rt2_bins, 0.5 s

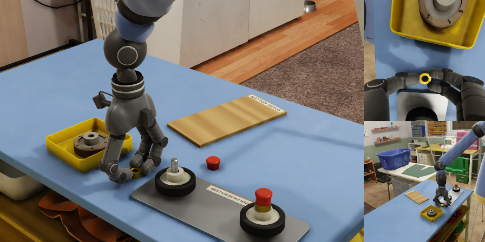R 615 -222 6, 0 0 -100, 98 17 0, 16, tips 0 -21 158, 15 17 159, -15 17 160. Base. Camera 21 -1044 654, 58 66 -47, 74 -67 -2

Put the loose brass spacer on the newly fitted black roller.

0 128 128 143 128 128 128 254 128 129 128 128 127 128 128 127 128 128 128 128
